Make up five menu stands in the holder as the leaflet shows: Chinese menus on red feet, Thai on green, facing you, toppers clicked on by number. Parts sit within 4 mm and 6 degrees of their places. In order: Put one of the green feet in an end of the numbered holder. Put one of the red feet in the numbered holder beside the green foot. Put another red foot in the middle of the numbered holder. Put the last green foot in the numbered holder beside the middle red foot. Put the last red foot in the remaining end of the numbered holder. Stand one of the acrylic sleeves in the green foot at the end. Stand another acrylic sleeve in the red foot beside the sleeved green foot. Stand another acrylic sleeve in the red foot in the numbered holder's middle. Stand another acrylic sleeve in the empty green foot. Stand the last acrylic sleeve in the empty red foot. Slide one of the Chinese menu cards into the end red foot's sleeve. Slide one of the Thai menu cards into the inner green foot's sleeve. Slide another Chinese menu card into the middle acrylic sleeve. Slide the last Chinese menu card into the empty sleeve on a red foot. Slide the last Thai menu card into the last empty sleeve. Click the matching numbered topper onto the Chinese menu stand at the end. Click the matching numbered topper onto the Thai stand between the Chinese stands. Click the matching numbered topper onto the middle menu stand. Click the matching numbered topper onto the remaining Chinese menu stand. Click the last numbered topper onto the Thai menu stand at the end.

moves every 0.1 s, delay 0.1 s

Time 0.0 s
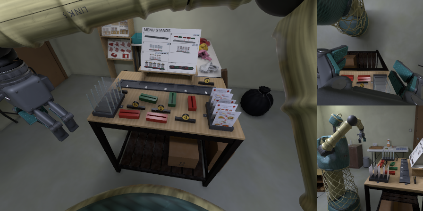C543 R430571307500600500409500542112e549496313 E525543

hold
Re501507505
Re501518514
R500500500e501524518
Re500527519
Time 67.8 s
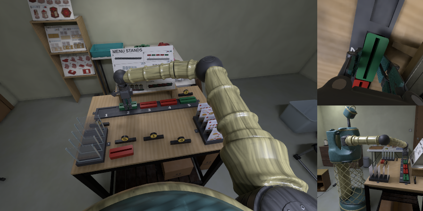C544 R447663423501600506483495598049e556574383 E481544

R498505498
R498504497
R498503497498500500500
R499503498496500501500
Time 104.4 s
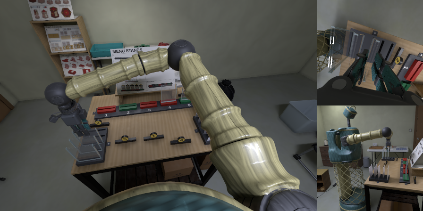C544 R409636348500600500483500598012e523556378 E481544

hold
hold
R500496500
R500489500
R500478500
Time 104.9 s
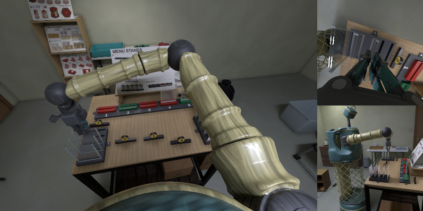C544 R409636348500600500483500598007e523556378 E481544

R502467502
R508467508
R516474517e521490502
R526485528e531498505
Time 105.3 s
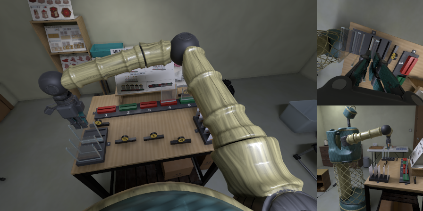C544 R410625349500600500482500598007e526549377 E481544

R535494540e541501506
R541498545e545502505
R543499546e548504504
R543499547e546504502
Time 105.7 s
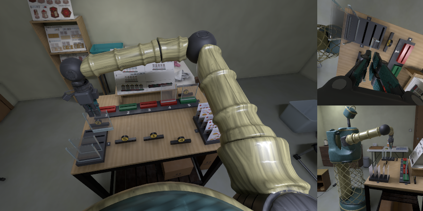C544 R425620365500600499483501598007e543549379 E481544

R543500547501501499500e544504500
R543500547e543504498
R542500547e540505497
R542499547
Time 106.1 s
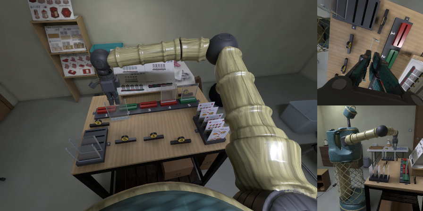C544 R444620386500600500483500599007e564551380 E481544

R543499547
R542499546
R540499544
R535499540e522507496
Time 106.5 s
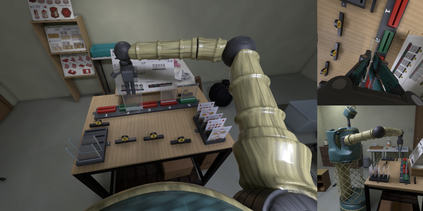C544 R463620407500600500483500599007e579553378 E481544

R531499535
R527501530
R522503524
R516507517
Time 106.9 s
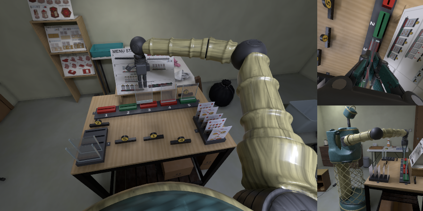C544 R478620423500600500483500599007e588556376 E481544

R509511510
R503510505
R500506501
R499503499
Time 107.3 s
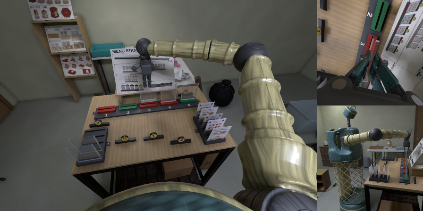C544 R483624429500600500483500599007e590558375 E481544

hold
hold
hold
R498502497499500500500
R497505495
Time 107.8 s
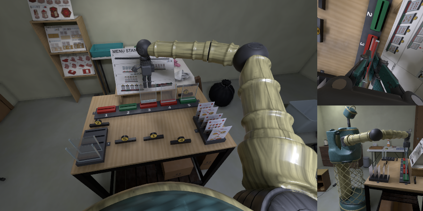C544 R483625429500600500483500599007e590558375 E481544

R497507496
R499507498
R500509500
R500511500
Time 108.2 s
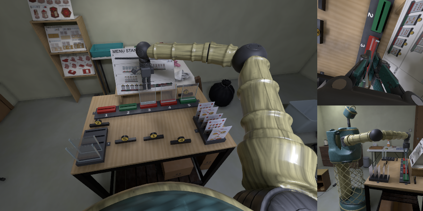C544 R482628428500600499483501599007e589559376 E481544

R500514499
R500517500
R500518501
hold
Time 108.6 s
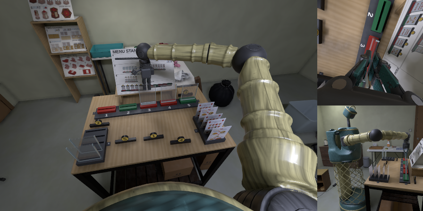C544 R482629428500600500483500599007e589560377 E481544

hold
R500518500
R500517500
R500512500
R500505500
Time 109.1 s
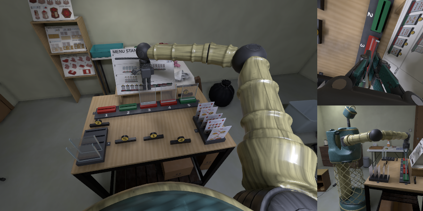C544 R482628428500600500483500599007e589560377 E481544

R500499500
R500493500e500500500
R501489502500500500500
R502490503
